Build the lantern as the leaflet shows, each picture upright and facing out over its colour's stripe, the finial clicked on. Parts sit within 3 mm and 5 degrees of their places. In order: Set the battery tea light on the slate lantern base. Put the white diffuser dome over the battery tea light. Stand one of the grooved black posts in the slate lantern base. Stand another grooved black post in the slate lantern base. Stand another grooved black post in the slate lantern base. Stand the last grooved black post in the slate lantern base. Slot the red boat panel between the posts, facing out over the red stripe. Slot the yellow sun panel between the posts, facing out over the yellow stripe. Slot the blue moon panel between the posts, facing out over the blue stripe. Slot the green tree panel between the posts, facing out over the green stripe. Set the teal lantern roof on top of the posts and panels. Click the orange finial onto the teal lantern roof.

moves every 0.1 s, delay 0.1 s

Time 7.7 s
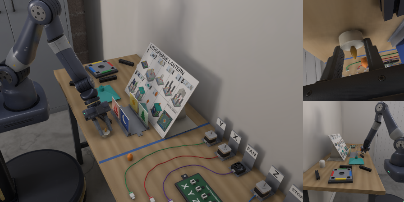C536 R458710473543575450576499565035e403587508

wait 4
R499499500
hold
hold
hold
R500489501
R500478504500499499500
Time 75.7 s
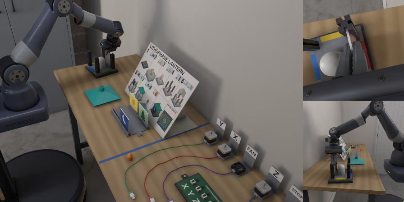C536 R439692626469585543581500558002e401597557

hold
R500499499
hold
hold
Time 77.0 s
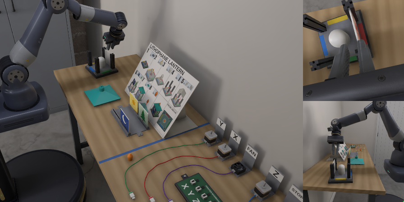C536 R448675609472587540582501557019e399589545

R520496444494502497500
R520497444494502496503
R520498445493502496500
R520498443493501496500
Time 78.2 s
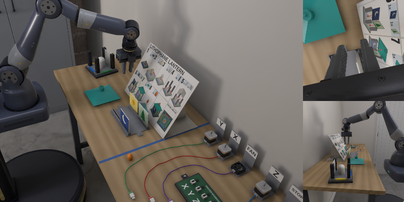C536 R478673537493599511587501549025e404588522

R515510453492501495500
R512515463493501496500
R508520477
R503521490498500499500
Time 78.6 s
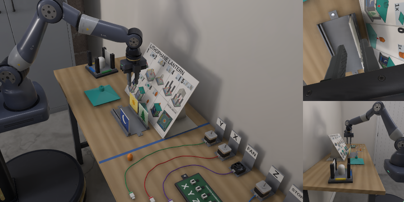C536 R485679518499600501588500547025e408591517

R500513497499500499500
R499504500
hold
hold
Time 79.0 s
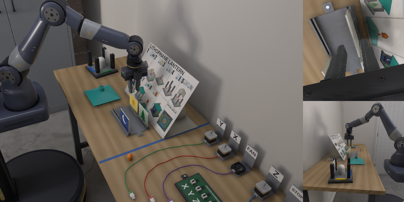C536 R486683517500600500588500547025e409591517

hold
hold
hold
R499499501
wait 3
R499508500
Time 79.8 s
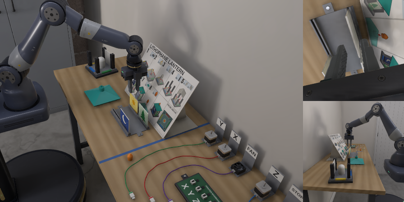C536 R486683517500600500588500547025e409591517

R499517500
R499521500
R500521499500500500490
R499519499
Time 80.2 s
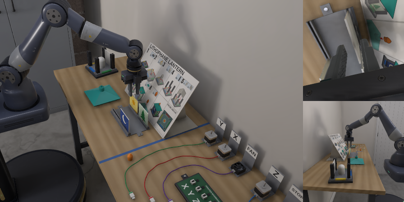C536 R486691517500600500588500547025e412594517

R499515500
R499509500
R499505500
R500502500
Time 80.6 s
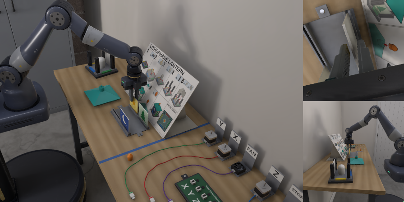C536 R486697517499600500588500547015e414595517

hold
R499499500
R499499500500500499484
hold
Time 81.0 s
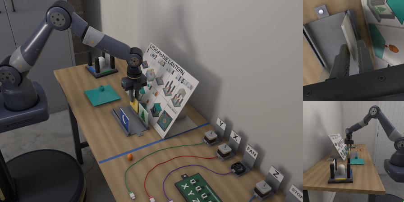C536 R486697517500600500588500547015e414595517

R499499500500500500500
hold
hold
hold
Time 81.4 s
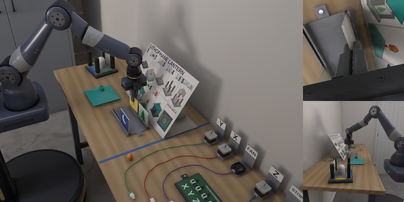C536 R486697517500600500588500547002e414595517

R499488500
R499477501
R497470505500502500500
R493467513501505500500
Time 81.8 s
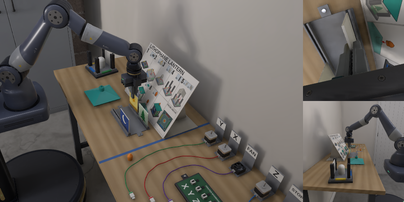C536 R485689518500600500589500546002e410592518

R488469525501509501500
R483473537501513501500
R480479545501516501500
R477482548502518501500
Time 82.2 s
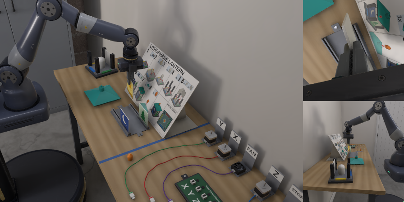C536 R478677533499600502596500529002e402586523

R477485548502518501500
R476486549501518500500
R476487549501518500500
R476487549501518500500
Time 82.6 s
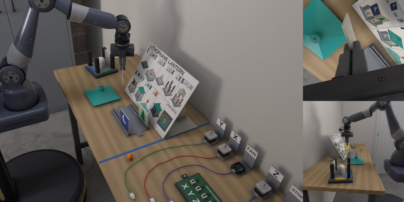C536 R467671554500600503600500502002e393581530

R476488548501518501500
R476488547501518500500
R475487547501518500500
R474487548501518500500
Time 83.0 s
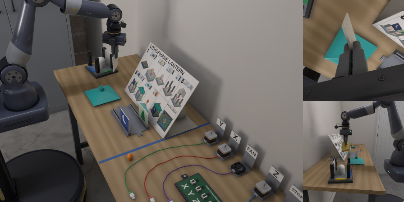C536 R456666575501600504597500475002e385579536

R474488547501518500500
R474489547501518500500
R473488547501518500500
R473489547501518500500
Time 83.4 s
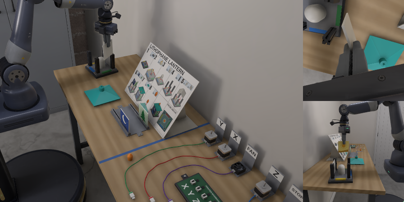C536 R443661595502600504586500450002e380579542

R473490546501518499500
R472492545501518499500
R472495544501518500500
R475500540501517500500
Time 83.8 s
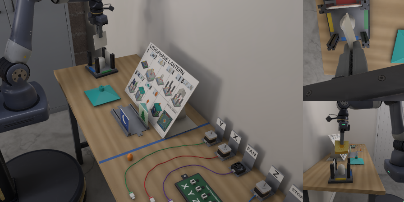C536 R430658615504600504569500428002e376580549

R481508530501513500500
R487515520501508499500
R494517509501504500500
R497515502
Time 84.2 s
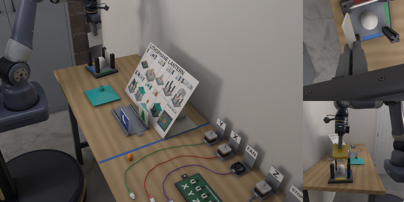C536 R424664625505600504559500419002e376582555

R500509499
hold
hold
hold
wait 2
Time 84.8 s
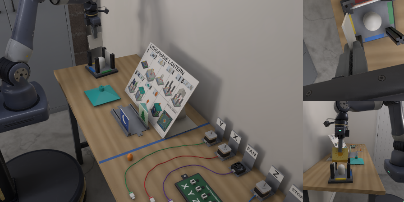C536 R424666625505600504559501419002e376583556

R500499497
hold
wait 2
R500500499
R500503499
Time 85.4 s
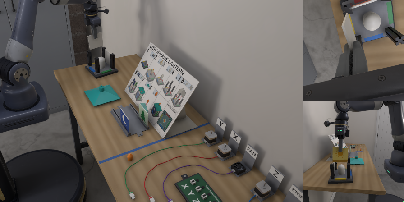C536 R424666625505600504559501419002e376583556

R499505498
R499505498
R499504499
R499503499
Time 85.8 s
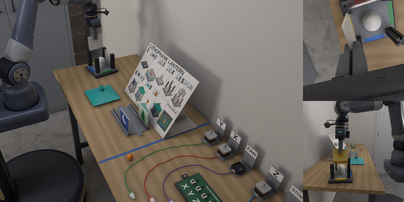C536 R424668625505600504559501419002e376583556

R499502498499500501500
R500502499498500502500
R502503500498500503500
R502503500498500503500
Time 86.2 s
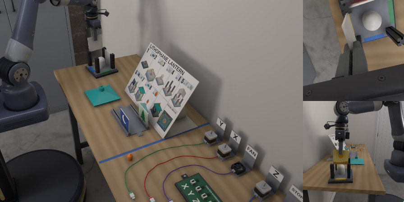C536 R424670625503600502559500419002e378584558

R501502499
hold
hold
R500506500500500501500
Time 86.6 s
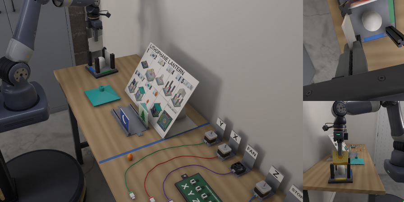C536 R424671625501600500559500419002e379585559

R500513500
R500520499
R500524499
R500527499500500500500
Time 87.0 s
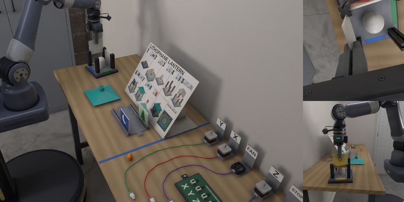C536 R424678625500600500559500419002e381587561

R500527499
R500523499
R499518499
R499512498
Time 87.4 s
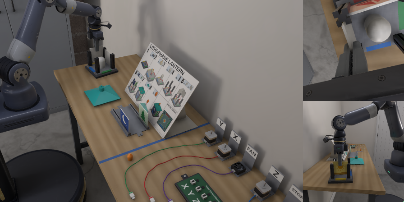C536 R425689625500600500559500419002e383590564

R500507499
R500504499
R500503499
hold
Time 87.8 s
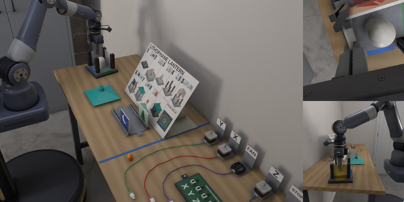C536 R425692625500600500559500419002e383591565

hold
R500499499
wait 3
R500499499500500500515
hold
hold
